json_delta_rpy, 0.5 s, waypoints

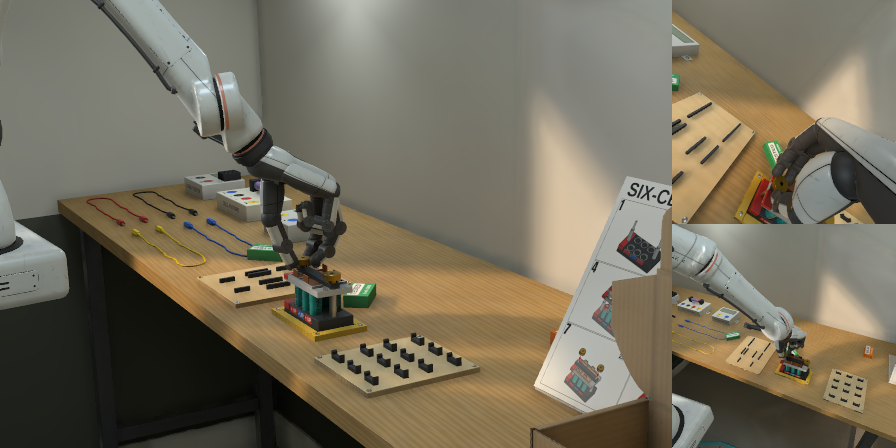R 518 -239 97, 1 0 -100, 100 -8 1, 15, tips 19 49 176, 34 85 177, 9 86 177, -14 57 85, -30 57 77. Camera -331 -1728 567, 51 83 -24, 85 -53 -3

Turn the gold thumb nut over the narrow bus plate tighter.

{"arm": {"position": {"x": -0.4, "y": 0.5, "z": 0.3}, "rotation": {"roll": -0.4, "pitch": 0.0, "yaw": -21.0}, "grip": 0.00, "thumb": {"thumb_x": 7.4, "thumb_y": 27.7, "thumb_z": -10.4}, "index": {"index_x": -1.9, "index_y": -11.1, "index_z": -3.9}, "middle": {"middle_x": -0.2, "middle_y": -12.9, "middle_z": -5.4}, "ring": {"ring_x": -0.3, "ring_y": 2.5, "ring_z": -5.6}, "little": {"little_x": -0.7, "little_y": 2.2, "little_z": -5.1}}}
